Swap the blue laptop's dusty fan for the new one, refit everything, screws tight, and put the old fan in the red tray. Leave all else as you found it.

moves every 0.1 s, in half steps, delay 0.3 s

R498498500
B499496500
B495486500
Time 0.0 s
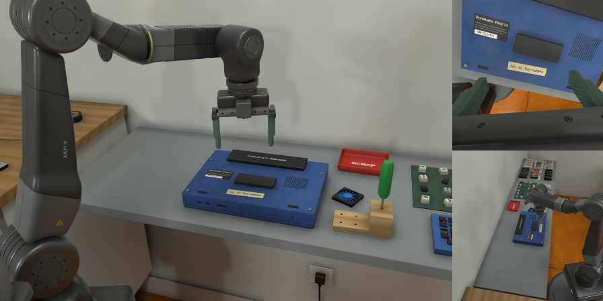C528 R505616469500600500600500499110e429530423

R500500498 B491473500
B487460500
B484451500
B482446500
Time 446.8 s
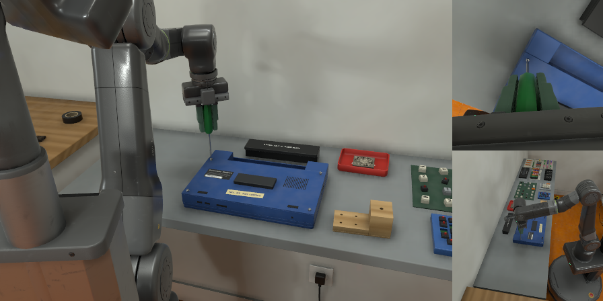C528 R482621504500600500599500513024e456531421

R499496498500598502500
R499494498500536502500
R498492500502468500500
R500492498502420500500
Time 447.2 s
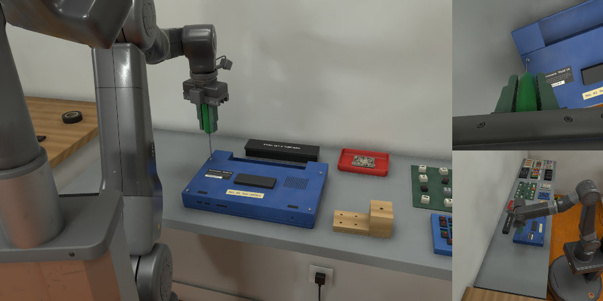C528 R483621504501600500575499434024e456531421

R500494498500394500500
R499498498500386500500
R499498498500384500500
R499498498500384500500
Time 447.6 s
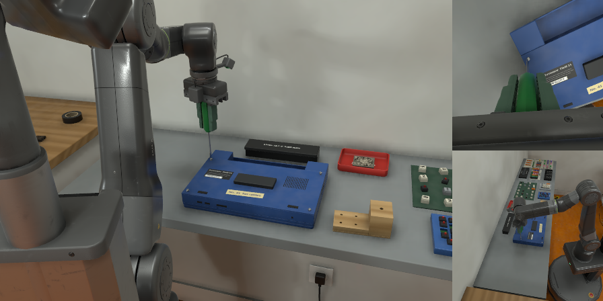C528 R482620504500600500582500443024e457531421

R500498498500384500500
R500498498500384500500
R499498498500384500500
R499500498500384500500
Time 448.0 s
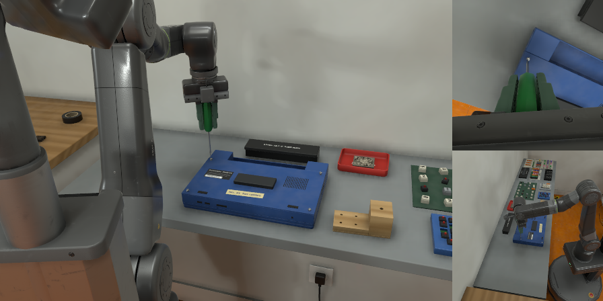C528 R482620504500600500599500517024e457531421

R500500498502384500500
R500500498502384500500
R499500498500382500500
R498502500500382498500
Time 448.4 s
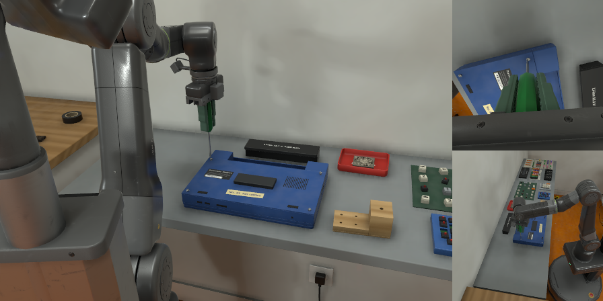C528 R482620504500600499539501592024e456531421

R498502500500392500500
R501502496500434500500
R506504493502478500500
hold
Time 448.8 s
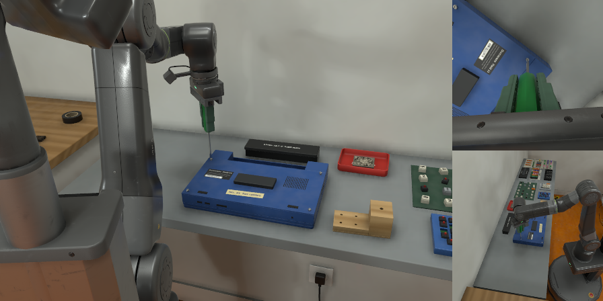C528 R482621504500600500452500588024e456531421

hold
R501500496499500498500
hold
R501500496498508500500
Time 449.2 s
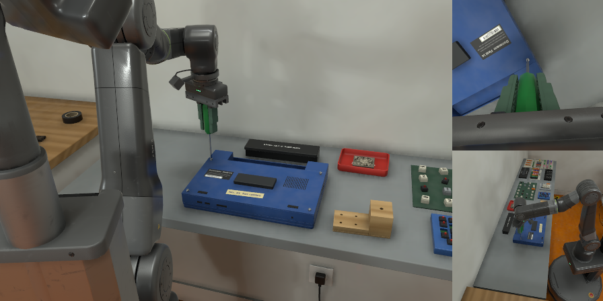C528 R483622504499600501428499570024e457531420

R500500498498548500500
R498498500498588500500
R498498500498606500500
R498498500498610500500
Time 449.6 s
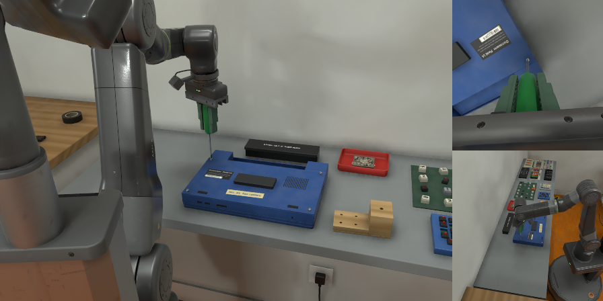C528 R483622504499600501430499571024e457531420

R498498500498608500500
R499498498500608500500
R499498498500610500500
R499498498500610500500
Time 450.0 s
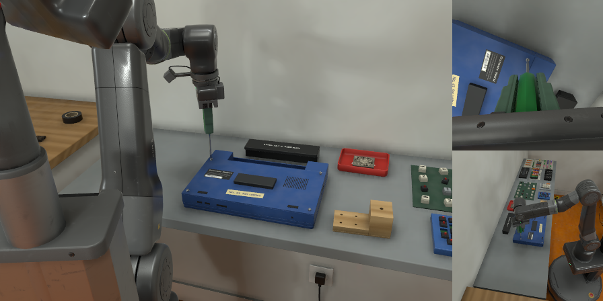C528 R483622504500600500498500600024e457531421

R499498498498608500500
R499500498500608500500
R499500498500610502500
R499498498500610502500
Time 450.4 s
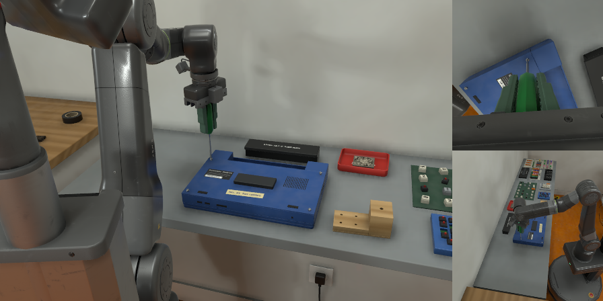C528 R483622504500600500573500569024e456531421

R498498500500610502500
R499498498500610500500
R499498498500610500500
R499496498500598502500
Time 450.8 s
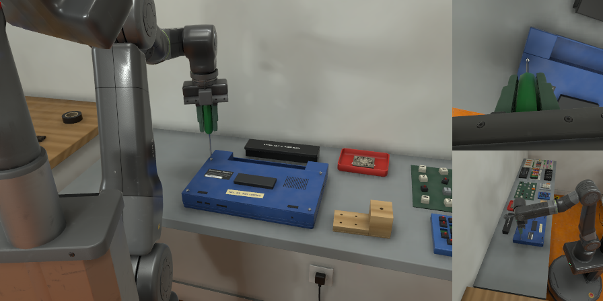C528 R483622504500600500600500492024e457531421

R498494500500536502500
R500492500502468500500
R499492498502420500500
R499494496500396500500
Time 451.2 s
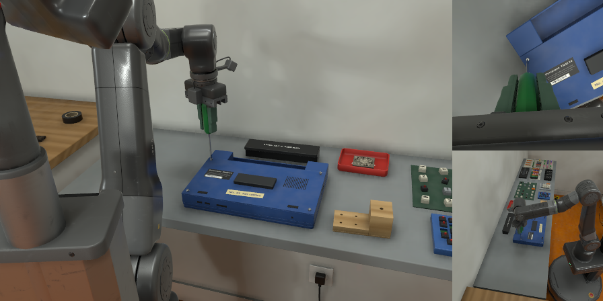C528 R483621504500600499563499422024e457531421

R499496498500386500500
R500498498500384500500
R500498498500384500500
R499498498500384500500
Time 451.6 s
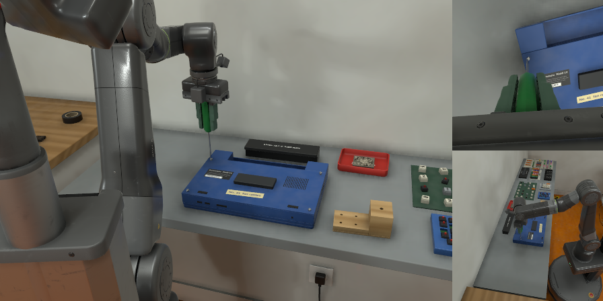C528 R482620504500600500592500462024e456531421

R499500498500384500500
R500500498500384500500
R500498498500384500500
R500498498502382500500
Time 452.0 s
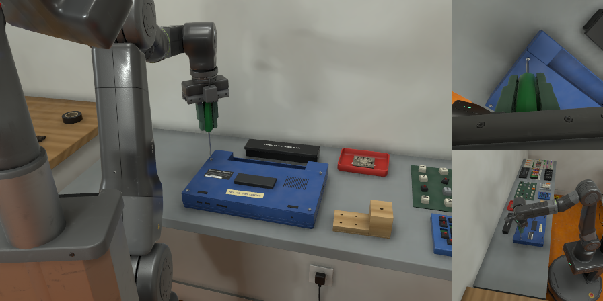C528 R482620504500600500588500548024e456531421

R499500498502382500500
R498500500500384500500
R498502500500384500500
R498502500500392500500
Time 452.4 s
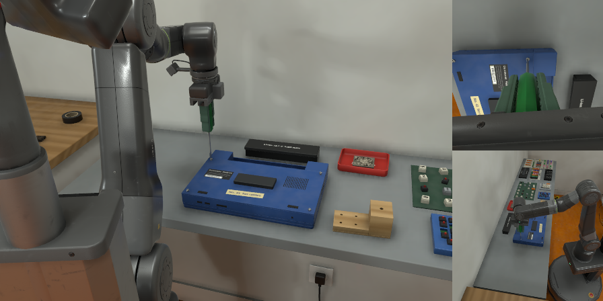C528 R482620504500600499528501596024e457531421

R501504496500434500500
R506504493502476500500
R506504493
hold
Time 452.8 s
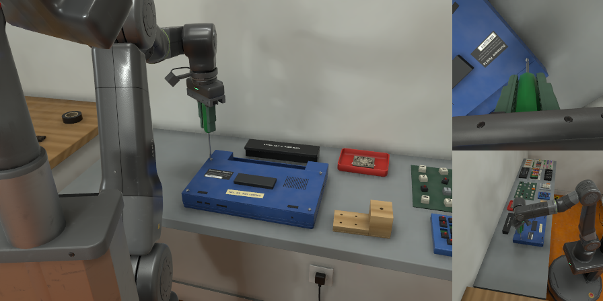C528 R482621504500600499436500577024e456531421

R501500496499502498500
hold
hold
R500500498498548500500
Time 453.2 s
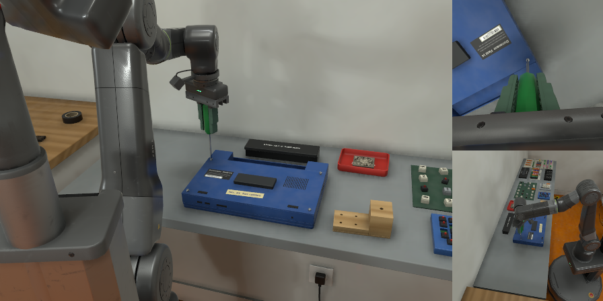C528 R483622504499600501428499569024e457531420

R498498500498594500500
R498498500498608500500
R498498500498610500500
R498498500498610500500
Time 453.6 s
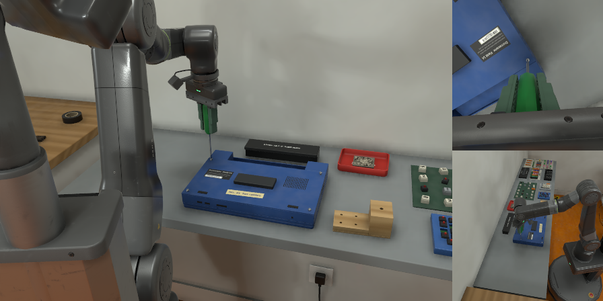C528 R483622504499600501439499579024e457531420

R499498498500608500500
R499498498500608500500
R499498498500610500500
R499498498498610500500
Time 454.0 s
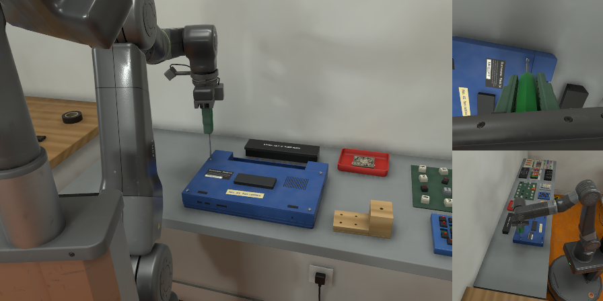C528 R483622504500600500518500598024e457531421

R499498498500610500500
R499500498500610502500
R499498498500608502500
R499498498500608502500
